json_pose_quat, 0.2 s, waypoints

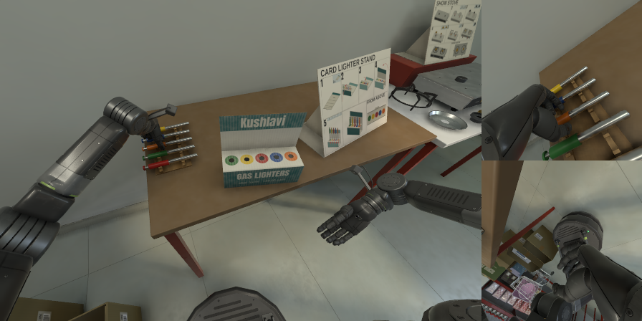R 277 -314 -22, -29 95 8, 4 10 -99, 29, tips 15 25 125, 21 69 126, 4 69 125, -13 69 121, -27 72 109. L 669 146 35, 3 -10 -99, -99 -15 -2, 17, tips 15 -24 125, 15 -70 125, 6 -44 74, -10 -40 66, -21 -39 59. Base. Camera 138 -20 490, 64 -16 -75, -21 -98 3
{"right": {"position": [0.277, -0.314, -0.022], "rotation": [0.730, -0.667, -0.122, 0.087], "gripper": 0.029, "thumb": [0.015, 0.025, 0.125], "index": [0.021, 0.069, 0.126], "middle": [0.004, 0.069, 0.125], "ring": [-0.013, 0.069, 0.121], "little": [-0.027, 0.072, 0.109]}, "left": {"position": [0.669, 0.146, 0.035], "rotation": [0.026, 0.758, -0.650, 0.043], "gripper": 0.017, "thumb": [0.015, -0.024, 0.125], "index": [0.015, -0.070, 0.125], "middle": [0.006, -0.044, 0.074], "ring": [-0.010, -0.040, 0.066], "little": [-0.021, -0.039, 0.059]}, "base": [0.000, 0.000, 0.000]}

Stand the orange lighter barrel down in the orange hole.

{"right": {"position": [0.277, -0.315, -0.022], "rotation": [0.730, -0.666, -0.123, 0.086], "gripper": 0.030, "thumb": [0.015, 0.024, 0.125], "index": [0.021, 0.070, 0.126], "middle": [0.004, 0.069, 0.126]}, "left": {"position": [0.669, 0.146, 0.029], "rotation": [0.023, 0.758, -0.650, 0.047], "gripper": 0.018, "index": [0.015, -0.070, 0.126], "middle": [0.006, -0.043, 0.075], "ring": [-0.010, -0.041, 0.066]}}
